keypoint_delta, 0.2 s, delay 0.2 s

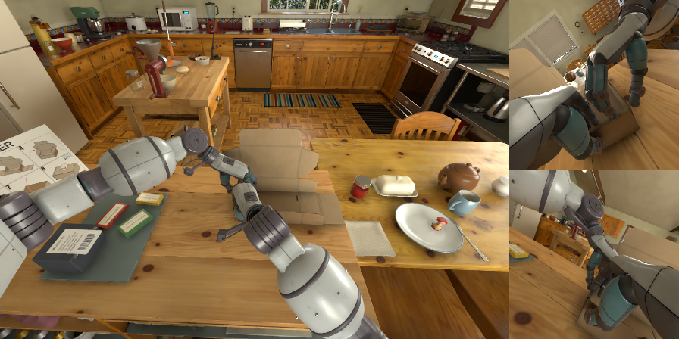R -54 569 459, -21 90 37, -12 -40 91, 37, tips 21 30 153, 31 89 155, 6 85 154. L -53 588 547, 15 99 0, -99 14 4, 26, tips 21 -34 153, 29 -79 154, 6 -82 154. Base. Head 9 41. Camera 649, 0 66 75, 100 0 0

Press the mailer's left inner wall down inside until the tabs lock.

R498514507505501495505509489t500500500i499491500m501500500 L500501503515498498485503499t501496499i500502500m500501500 B500500500
